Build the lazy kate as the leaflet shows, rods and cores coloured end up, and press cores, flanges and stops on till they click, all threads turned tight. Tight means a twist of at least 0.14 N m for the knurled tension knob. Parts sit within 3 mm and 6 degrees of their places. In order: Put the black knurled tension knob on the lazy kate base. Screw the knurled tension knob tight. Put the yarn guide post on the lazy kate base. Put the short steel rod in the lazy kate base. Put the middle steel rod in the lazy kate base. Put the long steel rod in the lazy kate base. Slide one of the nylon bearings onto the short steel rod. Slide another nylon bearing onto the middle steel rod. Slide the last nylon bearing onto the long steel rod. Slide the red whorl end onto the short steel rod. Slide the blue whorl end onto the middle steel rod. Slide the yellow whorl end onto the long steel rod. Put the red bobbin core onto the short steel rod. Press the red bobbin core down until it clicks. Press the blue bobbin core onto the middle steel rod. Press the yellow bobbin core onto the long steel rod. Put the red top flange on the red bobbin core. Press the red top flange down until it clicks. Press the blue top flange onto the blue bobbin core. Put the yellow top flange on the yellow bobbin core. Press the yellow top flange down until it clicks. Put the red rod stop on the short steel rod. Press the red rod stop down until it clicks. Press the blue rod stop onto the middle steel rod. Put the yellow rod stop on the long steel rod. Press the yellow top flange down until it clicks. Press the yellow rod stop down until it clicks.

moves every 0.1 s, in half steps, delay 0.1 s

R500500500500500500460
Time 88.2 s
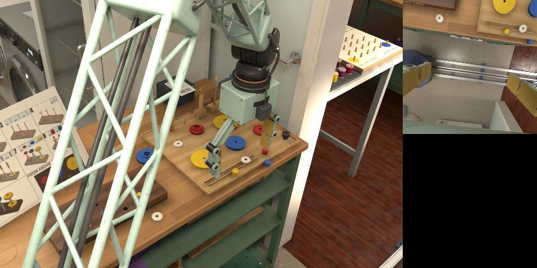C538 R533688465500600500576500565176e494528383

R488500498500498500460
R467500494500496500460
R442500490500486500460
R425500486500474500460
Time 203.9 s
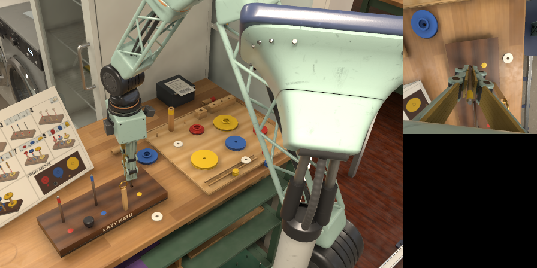C538 R454727492500600500543500409006e513551446

R498504500
hold
R498504498
R499504496
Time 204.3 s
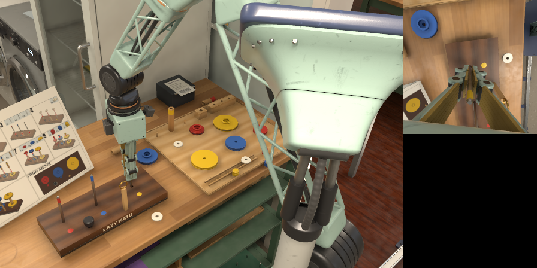C538 R454727492500600500543500409006e513551446

hold
R502504498
R504504499
hold
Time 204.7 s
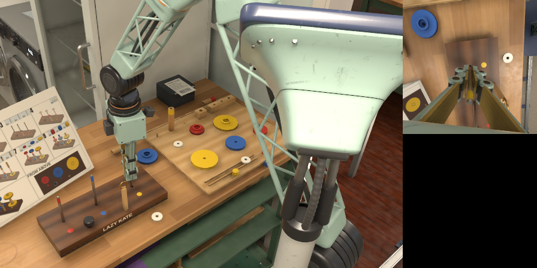C538 R454727492499600500543500409006e513551446

R504504501
R505504503
R501504506
R499504506
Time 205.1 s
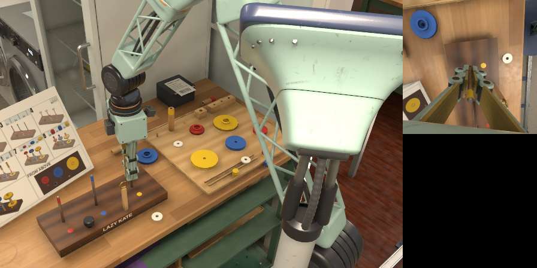C538 R455727493500600499542500409006e513551446

R494502503
R494500501
R494500499
R493500497
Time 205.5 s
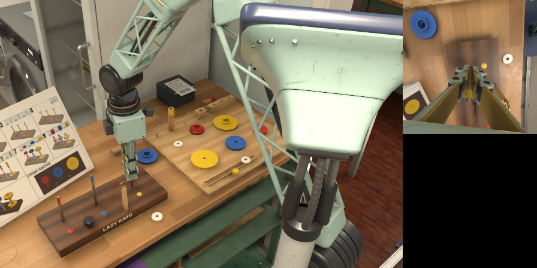C538 R454728493501600499543499410006e512552447

R495500497
R497500496
R501500496
R503500495
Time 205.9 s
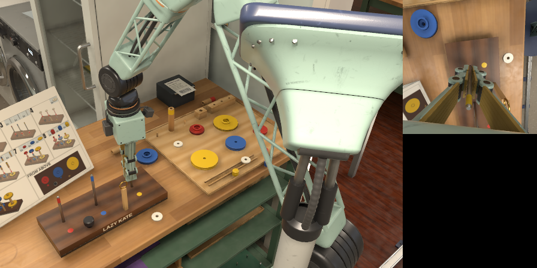C538 R454728492500600500543500410006e512551446

R506500497
R506500499
R504500501
R505500503
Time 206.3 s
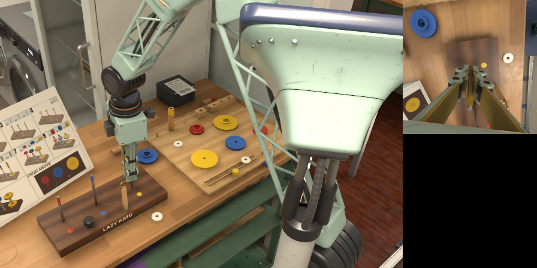C538 R454728492499600500543501409006e513551446

R503500506
R501500506
R498500502
R498502498
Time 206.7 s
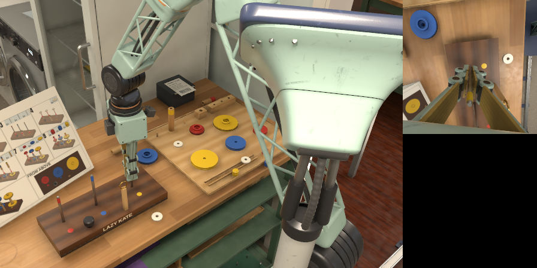C538 R455728493500600499542499409006e513552447

R497502496
hold
hold
hold
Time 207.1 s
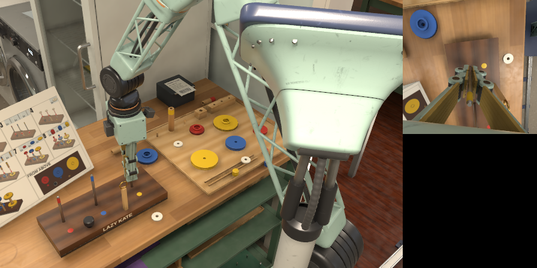C538 R454728492500600500543500410006e512552446

R500506500
R500512500
R500512500
hold
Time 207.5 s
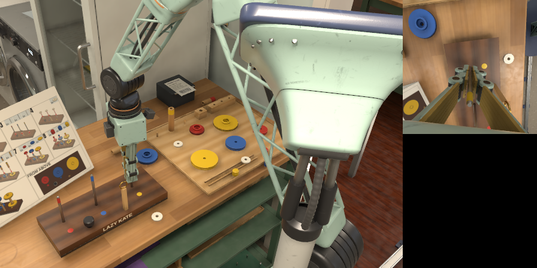C538 R454730492500600499542500409006e511552447

hold
hold
R500500500500502500512
hold
R498500500500500500500
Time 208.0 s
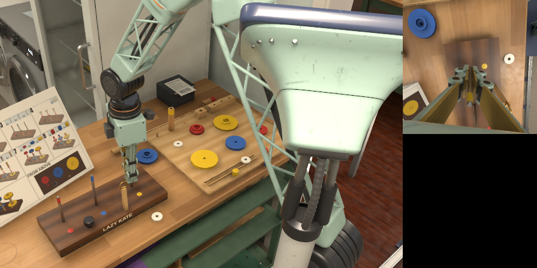C538 R454730492500600500542500409007e511552447

hold
R500500500
hold
hold
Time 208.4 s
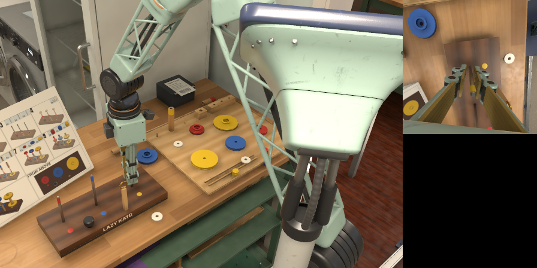C538 R454730492500600500542500409018e511552447

hold
R500482500
R500462500
R500446500
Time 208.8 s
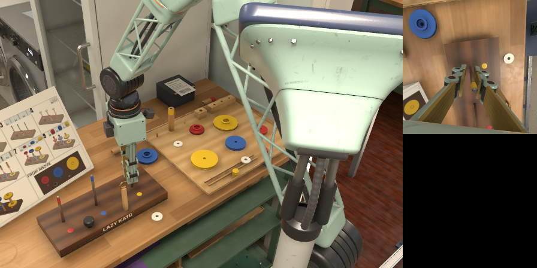C538 R454726492500600500542500409018e513551445

R500440500
R500422500
R500404500
R503402504
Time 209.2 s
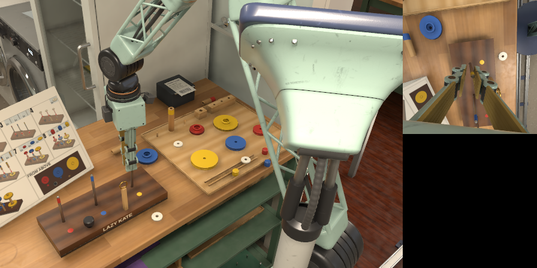C538 R454710492500600500542500409018e522545438

R508416511
R520446538
R534476566500500498530
R547506586
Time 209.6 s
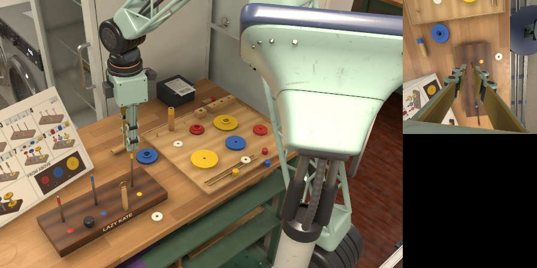C538 R458698499500600500542500409018e529543437

R552522591
R553532595
R552536595
R552540595
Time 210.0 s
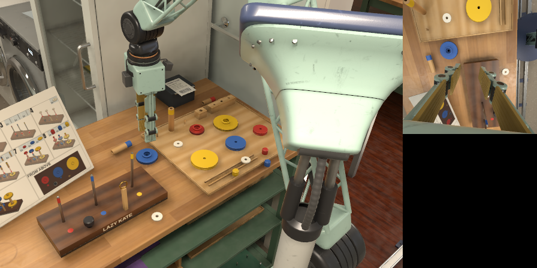C538 R468703518500600499542499409048e530546448

R552540595
R552544593
R552548591
R550554590
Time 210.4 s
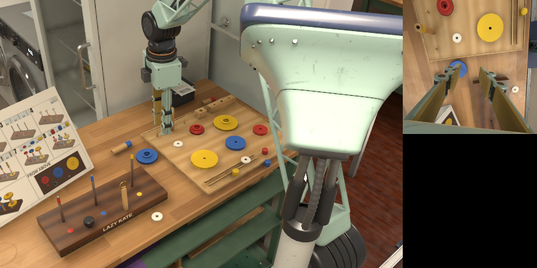C538 R479711537500600498542499409048e530552463

R549562584
R541572573
R533576560
R522566537
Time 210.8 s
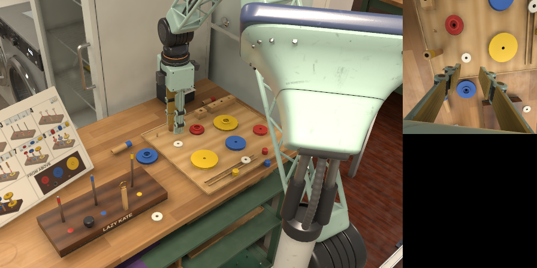C538 R488727553500600498542498409048e529560478

R513550516
R503526504
R500512500
hold
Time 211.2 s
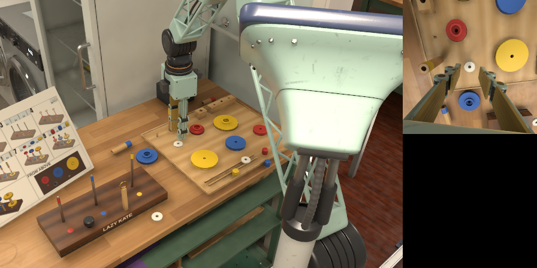C538 R488732554500600500542499409048e528563482

hold
R500514500
R500528500
R500546500
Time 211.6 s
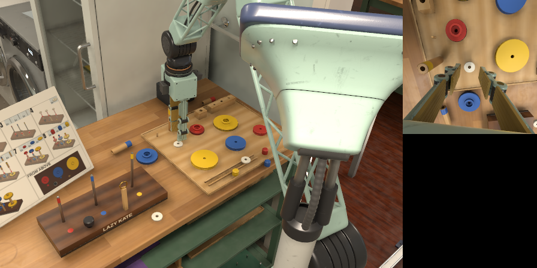C538 R489734554500600500542500409048e527564483

R500550498
R500544498
R500530500
R500514500
